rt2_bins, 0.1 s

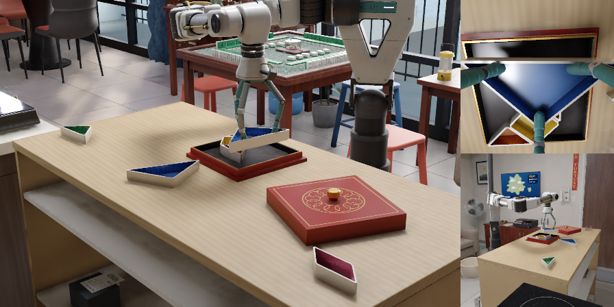R 500 -280 88, 0 0 -100, 31 -95 0, 84, tips 0 -53 200, 43 24 200, -36 24 199. Base. Camera 2136 81 652, -91 -23 -35, -25 97 -1

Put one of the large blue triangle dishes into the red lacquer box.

0 128 130 127 128 128 128 82 128 128 128 128 128 128 128 128 128 128 128 128
